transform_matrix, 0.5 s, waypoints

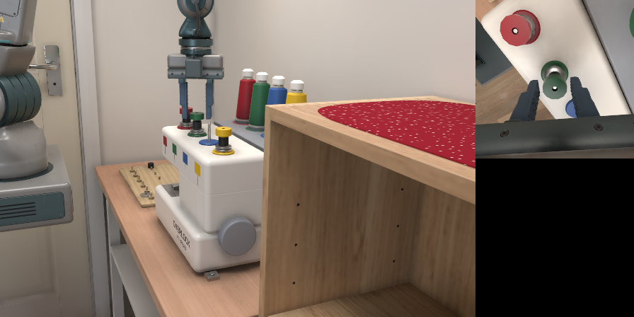R 429 -158 973, 0 0 -100, 90 -44 1, 39. Camera 114 -1116 1160, 38 88 -27, 92 -39 2
matrix: 0.438 0.899 0.004 0.429 0.899 -0.438 -0.003 -0.158 -0.001 0.006 -1.000 0.973; gripper: 0.039

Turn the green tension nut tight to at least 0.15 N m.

matrix: -0.504 0.864 0.004 0.429 0.864 0.504 -0.005 -0.156 -0.006 0.001 -1.000 0.972
